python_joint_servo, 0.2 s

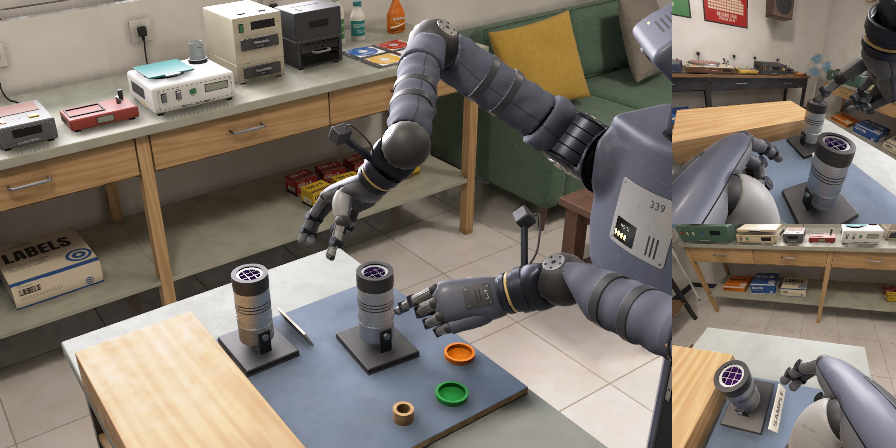R joints 132 29 -125 101 84 -83 166, 609 -196 212, 55 20 -81, 5 -98 -20, 80, tips 14 -1 124, 23 94 126, 6 94 126, -10 41 66, -21 39 60. L joints 98 39 -102 127 28 -45 129, 492 -41 146, 10 -72 -68, -98 5 -19, 58, tips 15 3 124, 15 -97 126, 6 -44 74, -10 -41 66, -21 -39 60. Torso joints 626. Camera 987 809 814, -33 -82 -47, -92 40 -5
right.servo_j([2.298, 0.508, -2.180, 1.758, 1.472, -1.450, 2.889])
right.gripper.move(0.080)
right.move_thumb(0.014, -0.001, 0.124)
right.move_index(0.023, 0.094, 0.126)
right.move_middle(0.006, 0.094, 0.126)
right.move_ring(-0.010, 0.041, 0.066)
right.move_little(-0.021, 0.039, 0.060)
left.servo_j([1.713, 0.686, -1.785, 2.213, 0.483, -0.789, 2.245])
left.gripper.move(0.058)
left.move_thumb(0.015, 0.003, 0.124)
left.move_index(0.015, -0.097, 0.126)
left.move_middle(0.006, -0.044, 0.074)
left.move_ring(-0.010, -0.041, 0.066)
left.move_little(-0.021, -0.039, 0.060)
torso.move(0.626)

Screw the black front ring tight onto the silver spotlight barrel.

right.servo_j([2.224, 0.669, -2.098, 1.844, 1.247, -1.356, 2.861])
right.move_thumb(0.015, -0.001, 0.124)
right.move_index(0.024, 0.095, 0.126)
right.move_little(-0.021, 0.039, 0.059)
left.servo_j([1.713, 0.687, -1.785, 2.214, 0.483, -0.790, 2.245])
left.move_thumb(0.015, 0.004, 0.124)
